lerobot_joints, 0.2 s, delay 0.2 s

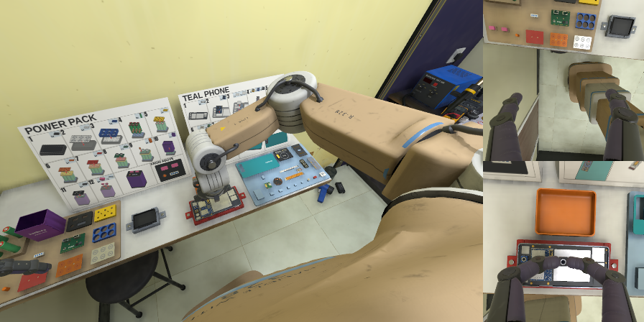R joints 81 8 -110 91 -70 -30 -89, 417 -123 43, 33 -6 -94, -14 -99 1, 7, tips 0 -13 130, 0 12 132. L joints 132 43 -129 125 -67 19 -105, 329 309 235, 0 0 -100, 0 -100 0, 126, tips 0 75 146, 0 -74 147. Torso joints 553. Base. Head -30 50. Camera 85 -38 619, 55 -33 -77, -51 -86 0
{"right_j1.pos": 81.1, "right_j2.pos": 7.6, "right_j3.pos": -109.5, "right_j4.pos": 91.0, "right_j5.pos": -70.4, "right_j6.pos": -29.5, "right_j7.pos": -88.5, "right_grip.pos": 6, "right_thumb_x.pos": 0.0, "right_thumb_y.pos": -12.5, "right_thumb_z.pos": 130.5, "right_index_x.pos": 0.0, "right_index_y.pos": 11.5, "right_index_z.pos": 131.7, "left_j1.pos": 131.7, "left_j2.pos": 43.5, "left_j3.pos": -128.5, "left_j4.pos": 124.5, "left_j5.pos": -67.3, "left_j6.pos": 19.0, "left_j7.pos": -105.0, "left_grip.pos": 100, "left_thumb_x.pos": 0.0, "left_thumb_y.pos": 74.6, "left_thumb_z.pos": 146.0, "left_index_x.pos": 0.0, "left_index_y.pos": -74.0, "left_index_z.pos": 146.6, "t1.pos": 553.3, "forward.pos": 0.0, "left.pos": 0.0, "turn_left.pos": 0.0, "pan.pos": -30.5, "tilt.pos": 49.8}

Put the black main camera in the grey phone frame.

{"right_j1.pos": 78.4, "right_j2.pos": -5.3, "right_j3.pos": -109.9, "right_j4.pos": 71.7, "right_j5.pos": -66.9, "right_j6.pos": -26.3, "right_j7.pos": -94.3, "right_grip.pos": 0, "right_thumb_x.pos": 0.0, "right_thumb_y.pos": -9.2, "right_thumb_z.pos": 128.7, "right_index_x.pos": 0.0, "right_index_y.pos": 6.0, "right_index_z.pos": 128.6, "left_j1.pos": 131.6, "left_j2.pos": 43.4, "left_j3.pos": -128.4, "left_j4.pos": 124.5, "left_j5.pos": -67.2, "left_j6.pos": 19.0, "left_j7.pos": -104.9, "left_grip.pos": 100, "left_thumb_x.pos": 0.0, "left_thumb_y.pos": 74.6, "left_thumb_z.pos": 146.0, "left_index_x.pos": 0.0, "left_index_y.pos": -74.0, "left_index_z.pos": 146.6, "t1.pos": 553.3, "forward.pos": 0.0, "left.pos": 0.0, "turn_left.pos": 0.0, "pan.pos": -30.4, "tilt.pos": 49.7}
